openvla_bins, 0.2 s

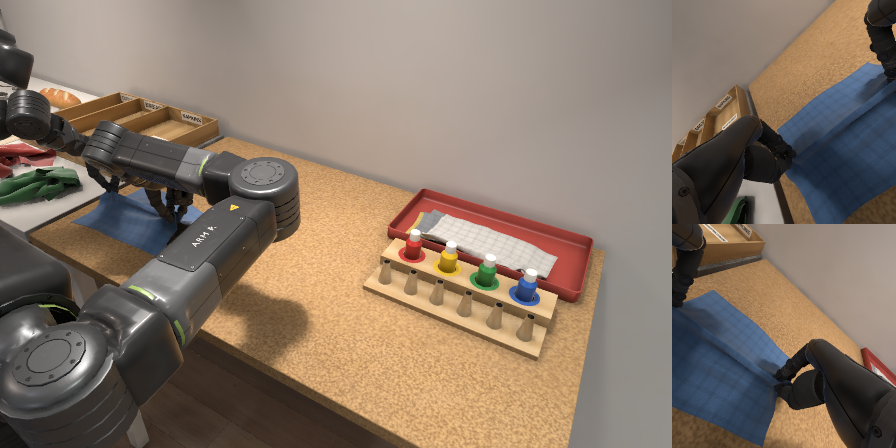R -336 -18 956, -2 82 57, 48 -49 73, 0, tips 13 39 123, 24 49 125, 6 54 125, -10 43 56, -22 42 51. L -504 -83 1044, -3 83 56, -60 44 -67, 0, tips 15 -44 122, 25 -49 125, 5 -49 123, -10 -43 56, -22 -42 51. Base. Camera 1380, 3 -83 -56

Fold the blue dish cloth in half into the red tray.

128 122 124 130 129 127 0 128 128 128 128 128 128 128 128 128 128 128 128 128 128 128 128 122 124 129 129 127 0 128 128 128 128 128 128 128 128 128 128 128 128 128 128 128 128 128 128
